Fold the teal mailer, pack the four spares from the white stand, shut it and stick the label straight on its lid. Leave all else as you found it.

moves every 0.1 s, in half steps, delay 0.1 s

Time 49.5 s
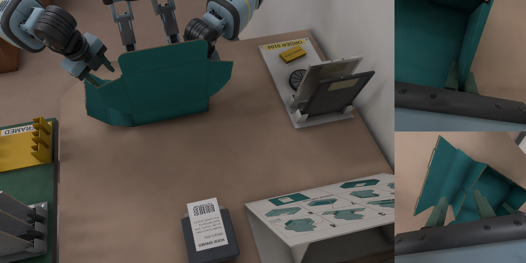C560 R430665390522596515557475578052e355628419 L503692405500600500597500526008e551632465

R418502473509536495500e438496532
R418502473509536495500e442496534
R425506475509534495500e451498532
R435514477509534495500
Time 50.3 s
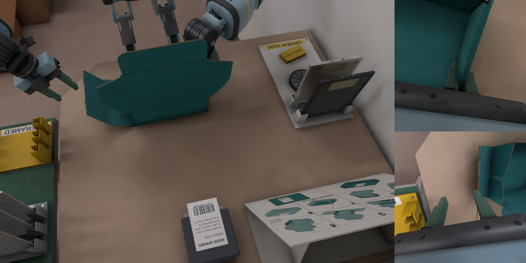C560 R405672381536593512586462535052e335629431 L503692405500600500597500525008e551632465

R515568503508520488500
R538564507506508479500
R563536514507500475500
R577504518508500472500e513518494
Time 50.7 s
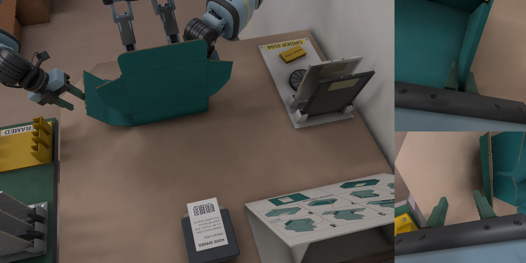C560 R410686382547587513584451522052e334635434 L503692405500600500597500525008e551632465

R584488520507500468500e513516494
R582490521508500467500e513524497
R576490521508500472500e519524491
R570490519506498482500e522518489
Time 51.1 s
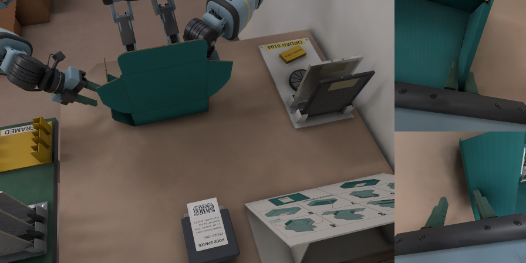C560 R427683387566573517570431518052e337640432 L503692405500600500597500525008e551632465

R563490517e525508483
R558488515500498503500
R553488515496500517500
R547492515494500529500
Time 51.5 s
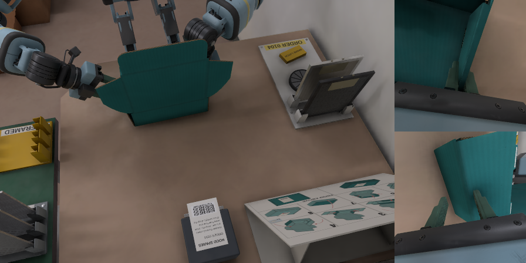C560 R440680390569570518568429518052e342642429 L503692405500600500597500525008e551633465

R539496511490498535500
R533504508490498538500
R527510506490500538500
R521512506492500536500
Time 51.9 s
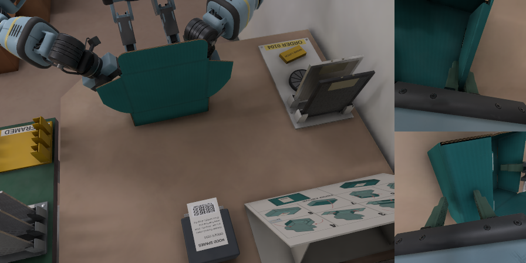C560 R448679392550586513583449522052e352637422 L503692405500600500597500525008e551633465

R511510504494500527500
hold
hold
hold
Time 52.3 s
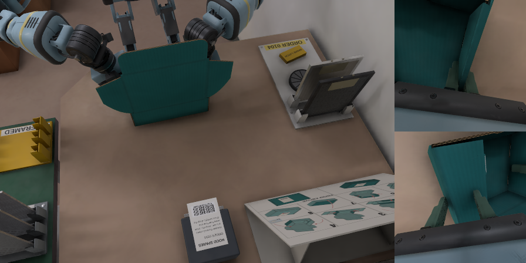C560 R450680393537592510589462523052e360634418 L503692405500600500597500525008e551633465

R496508495495500515500
R493512495492502531500e537476484
R496516495492502536500e550470481
R496522495492500536500e552480484
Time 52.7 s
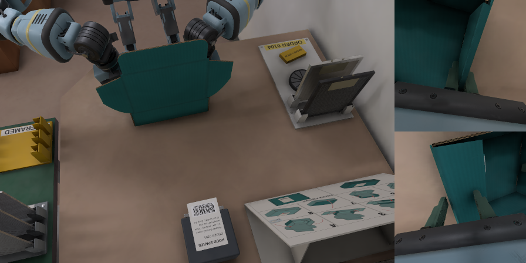C560 R449681393524597506594475524052e363632417 L503692405500600500597500525008e551633465

R497534497492500536500
R497544497491500532500
R489546496494500518500
R479540494
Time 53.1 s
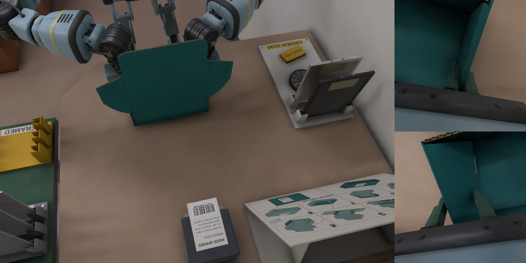C560 R449688392500600500597500525052e374629414 L503692405500600500597500525008e551632465

R479524494
hold
hold
hold
hold
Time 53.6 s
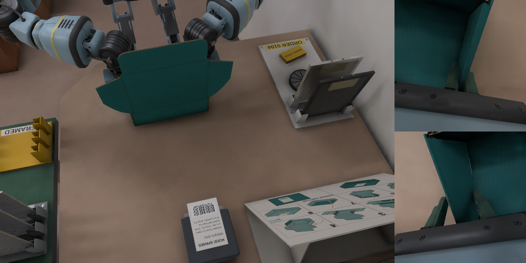C560 R446692392500600500597500525052e373632414 L503692405500600500597500525008e551632465

R496508498500500500460
R493512498500500500460
R493510498500500500460
R489508494500502503466
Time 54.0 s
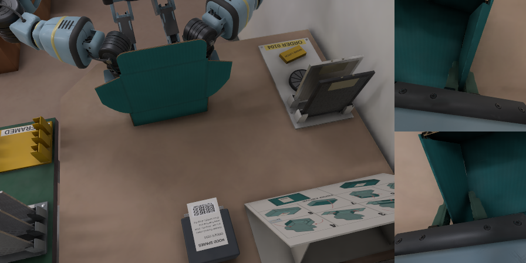C560 R447693392501600500597499525028e373632414 L502692405500600500597500525008e551632465

hold
hold
hold
R497506497
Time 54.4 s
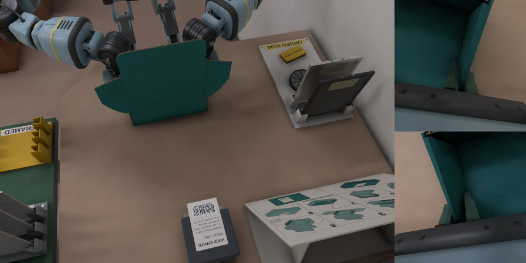C560 R445693392500600500597500525017e372632415 L502692405500600500597500525008e551632465

hold
hold
hold
hold
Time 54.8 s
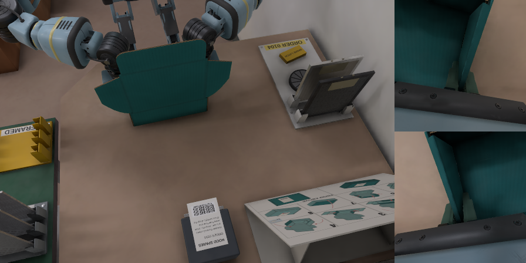C560 R445693391500600500597500525011e372632415 L502692405500600500597500525008e551633465

hold
hold
hold
hold
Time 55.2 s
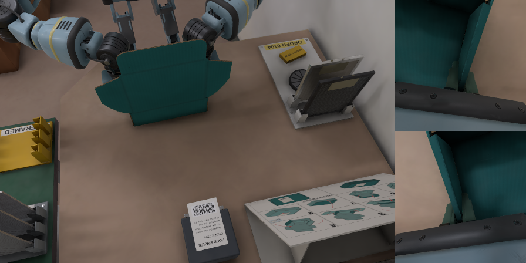C560 R444693391499600500597501525008e372632415 L503692405500600500597500525008e551633465

hold
hold
hold
hold
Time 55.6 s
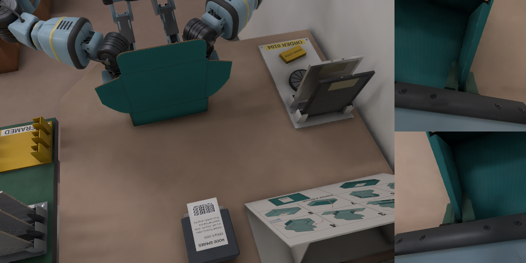C560 R444693391499600500597501525008e372632415 L503692405500600500597500525008e551633465

hold
B502500499
B510495497
B523488492
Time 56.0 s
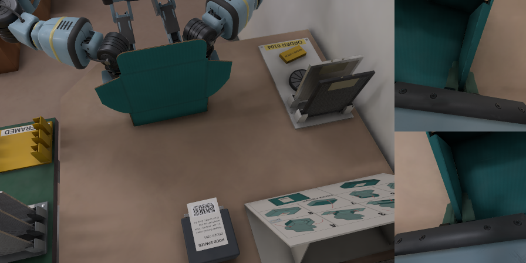C560 R444693391499600500597501525008e372632414 L503692405500600500597500525008e551633465

B536481487
B545476483
B549474482
B549474482
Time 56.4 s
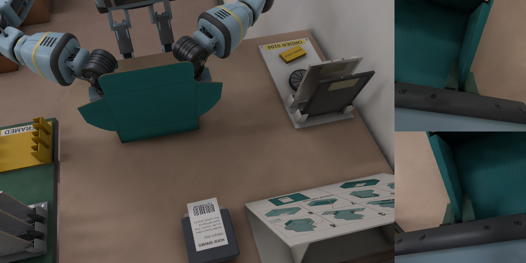C560 R436693373499600500598501521008e366632402 L495692385500600500598500521008e546633446

B542478484
B532483488
B518490493
hold
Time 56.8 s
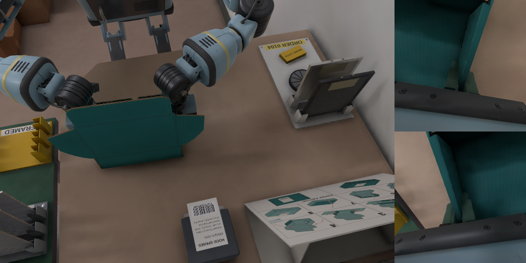C560 R426693354499600500599501517008e356632385 L485692363500600500599500517008e539632421

hold
hold
hold
hold
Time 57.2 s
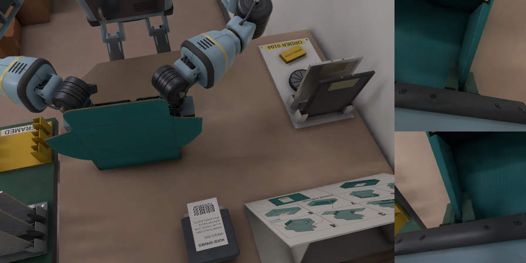C560 R425693354499600500599501517008e355632384 L484692363500600500599500517008e537632419

hold
R500500500500500500522 L500500500500500500522
hold
hold
hold
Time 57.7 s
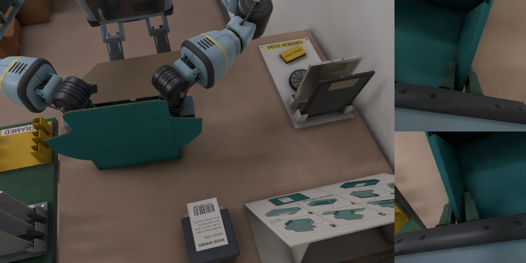C560 R425693354499600500599501517024e355632384 L484692363500600500599501517026e538632419

R499500498494500500500 L502500499495500497500
R496500498481502503500 L504500499485500492500
R494500500473504505500 L506500500475498487500
R494498500471502506500 L507500502474498485500
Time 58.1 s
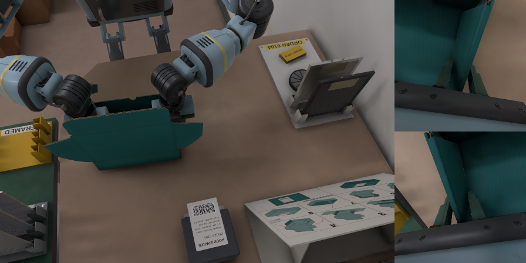C560 R425693354499600494599502516030e354632384 L485692363502600495599498517030e539632419

R493498498471502506500 L507500502474498485500
R492498499470504505500 L507500499473498484500
R492498499470504505500 L507498502473498484500
R492498499471502506500 L508498501474498485500
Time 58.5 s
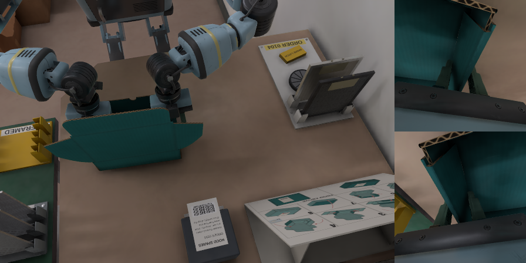C560 R424693354495596472599509513031e352631384 L486691363514596475598491520031e541631421

R487498498476502505500 L513498502478498487500e508490503
R479502497487502503500 L521500503
R476502497 L524502503
R480502496
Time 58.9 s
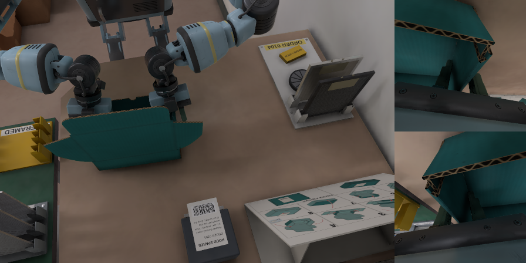C560 R423692354493590456599513510031e351632385 L487691363521590461597487522031e543630421

R482506494 L520508501
R482516494e500498500 L520516501
R482524494 L520524501
R482532494 L520532501
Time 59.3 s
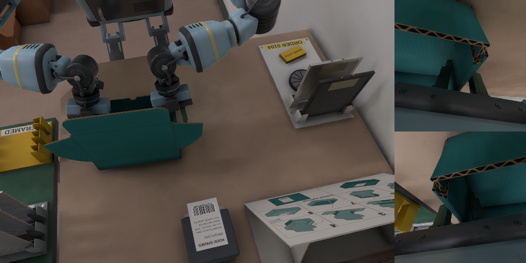C560 R422693354495590456599511511032e350631385 L487691363519590460597489521032e544630422

R482538494 L520540501
R482542494 L521540500
R482550494 L521548500
R481556493 L521556500
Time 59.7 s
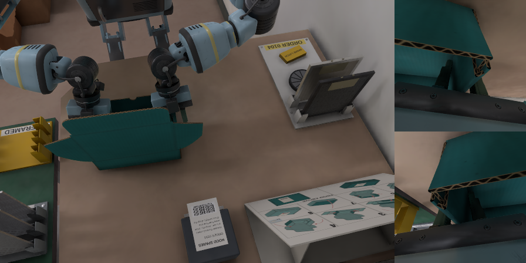C560 R422694354496589456599510511031e350632385 L487693364518590460597490521032e543632422

R481560493 L521558500
L521556500
hold
hold
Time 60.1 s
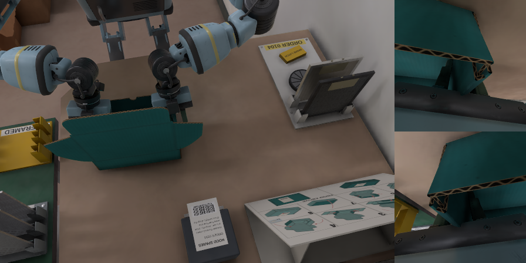C560 R422696355496591458599510511031e350633386 L487694364518590461597490521031e543633422

hold
hold
hold
hold
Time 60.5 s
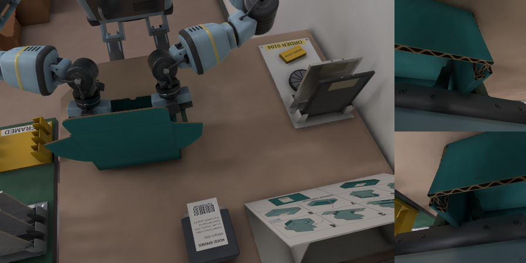C560 R422696355495591459599510511031e350633385 L487694364518591462597490521031e543633422

hold
R482552489
hold
hold
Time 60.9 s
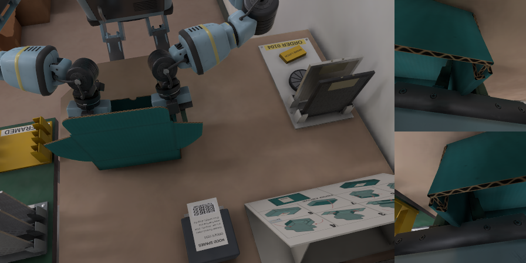C560 R422696355495591459599510511031e350633385 L487694364518591462597490521031e543633422

hold
hold
hold
hold
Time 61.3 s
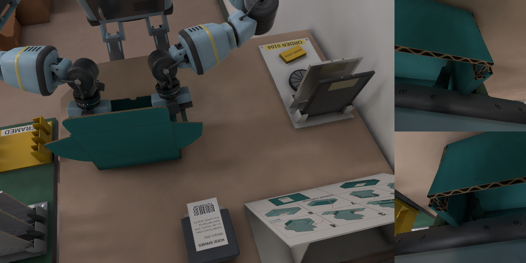C560 R422696355495591459599510511031e350633385 L487694364518591462597490521031e543633422

hold
hold
hold
hold
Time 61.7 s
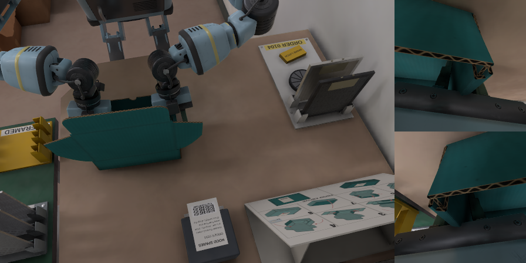C560 R422696355495591459599510511031e350633385 L487695364518591462597490521031e543633422

hold
hold
hold
hold
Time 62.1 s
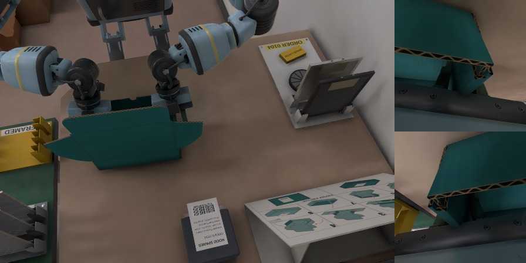C560 R422696355495591459599510511031e350633385 L487695364518591463597490521031e543633422

hold
hold
R482554489 L520552496
R482556489 L520556496
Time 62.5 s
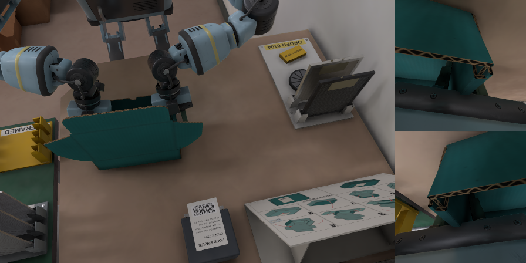C560 R422696355495591459599510511031e350633385 L487695364518591463597490521031e543633422

R484560488 L520560496
R484562488 L522562494
R502506490501500502500 L502508490501500502500
hold
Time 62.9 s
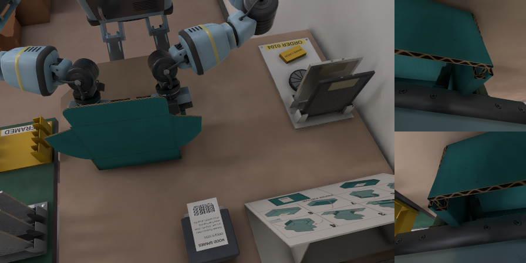C560 R422696355495591459599510511031e350634385 L487695364518591463597490521031e543633422

R501508486 L504508489
R497510497493500501500 L504510499495500494500
hold
hold
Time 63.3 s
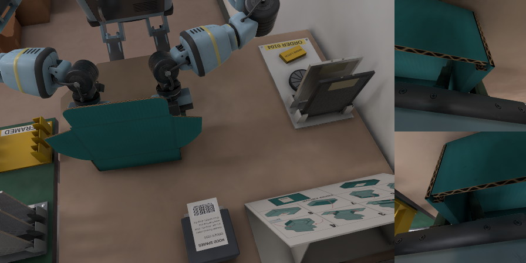C560 R423696354496592461599510511030e350633385 L487694363516592464597491521030e543633422

R503506503494502505500 L496506501496498493500
R510500505489504509500 L487498501492498488500
R512470514497500503500 L482470507499500496500
R508432522512494492500e487464501 L486432517511504509500e513464502
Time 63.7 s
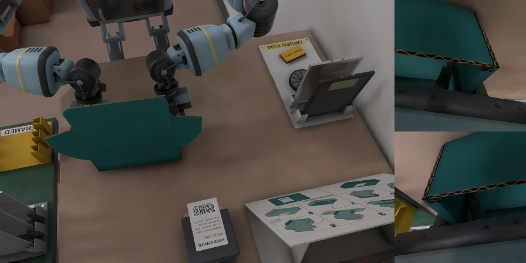C560 R424695354492591458599513509030e352633385 L486693363520590462597487522030e541633421

R504406526522490486500e470450505 L491404523520508520500e525450510
R504410529527488485500e471458506 L495402525523510520500e523454512
R503438519521480490500 L507418520520518511500e526462515
R502472506510470496500 L525436513515528503500e523466514
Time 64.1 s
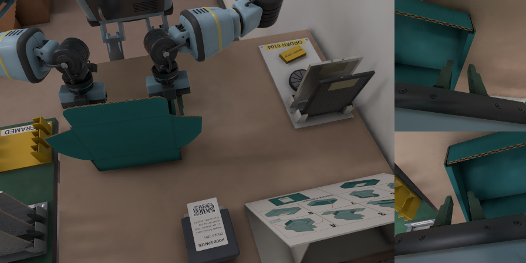C560 R425678359502596471599503517030e348625385 L484676368509596472599496516030e545624422

R503494500503464500500 L536446508513534497500
R502502499501462502500 L538452507510536494500
R502502499500462500500 L538452507510536494500
R502502499500464500500 L538452507510536494500
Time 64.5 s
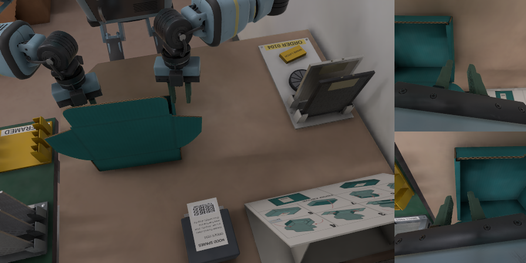C560 R425674360510597477591501541030e345623386 L490663370504598480599494492030e550617426

R503502500500464500500 L541452507509534492500
R503502500500462500500 L541450507508534493500
R500502500500462500500e491498505 L542452509510536494500
R500502500498464501500 L543452507510536494500
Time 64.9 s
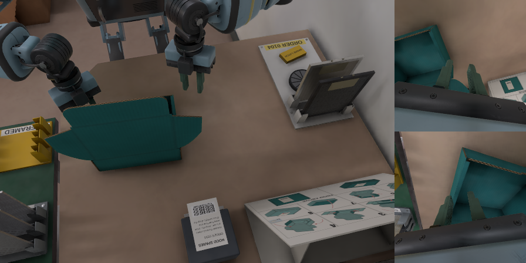C560 R426674360516597480576500565030e342624388 L499652372504599486593491465030e554612429

R502502499498464501500 L550454509510534494500
R501502502500462500500 L559458513510534494500e518470524
R501500502500462500500e494498502 L570462513510536494500e525462534
R501500502500464500500 L584466517509534492500e531466542
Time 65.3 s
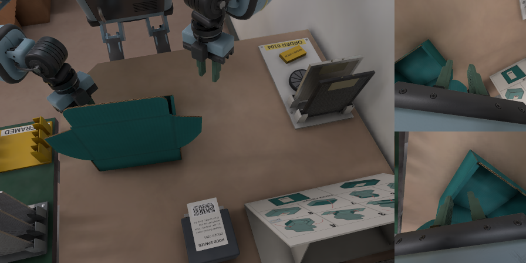C560 R426674360521597485555501583030e341624388 L510641374505600492581491441030e557606433

R502498499500464500500 L594476519508530493500e537470552
R500504500500464500500 L601490521507526496500e538488549
R501502502500462500500 L603496521506522498500e540504552
R501500502500462500500 L605498523505520496500e536510548
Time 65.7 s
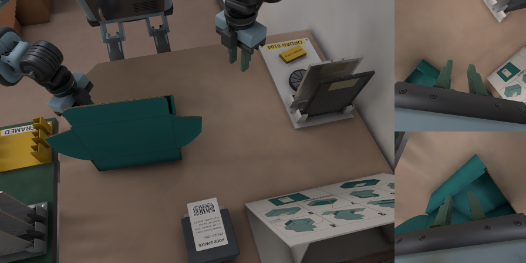C560 R426674360524597491531501595030e340624389 L529636378508600496564492424030e565601444

R501500502498464501500 L605498523506520495500e531510545
R500502500498464501500 L602500523506520495500e527508543
R500502500500462500500 L603500521505520496500
R498500501500464500500 L603498521505520496500
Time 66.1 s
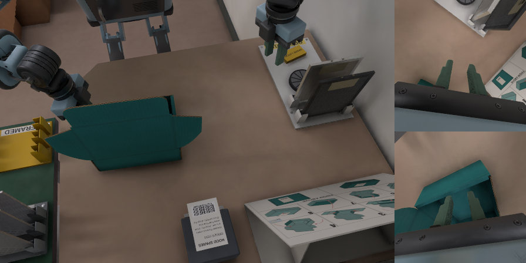C560 R426674360525597498503501600030e341624388 L552636384510599499552493415030e572603454

R498500501500474500500 L605500523506520495500
R500500500 L602500523506520495500
L602500523505520496500e512502526
L603498521505520496500e510500523
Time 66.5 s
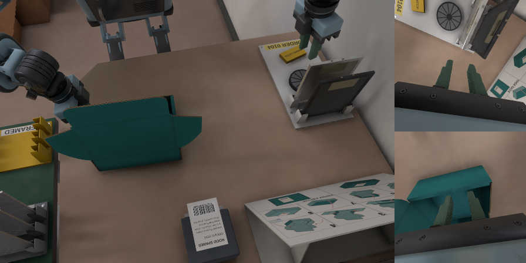C560 R426674360525597503484501599030e341625388 L574635389513599501539495408030e576605461

L605498523505520496500e507500518
L603500521506520495500e504498510
L574500515505514496500
L529498506
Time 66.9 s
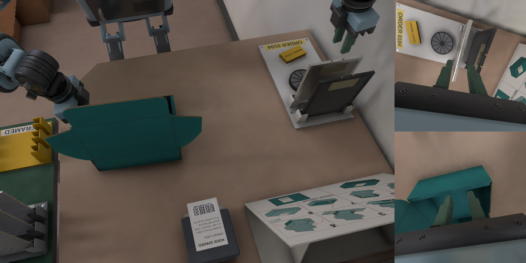C560 R426674360525597503484501599030e341625388 L597635394516599502524498403030e577605465

hold
hold
hold
hold
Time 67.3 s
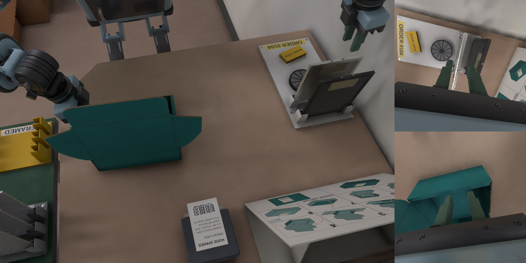C560 R426674360525597503484501599030e341625388 L601635395517599503522499402030e577605465

L488528495497500515496
L477556491496500530500
L483566493498500525500
L492560497498500513500
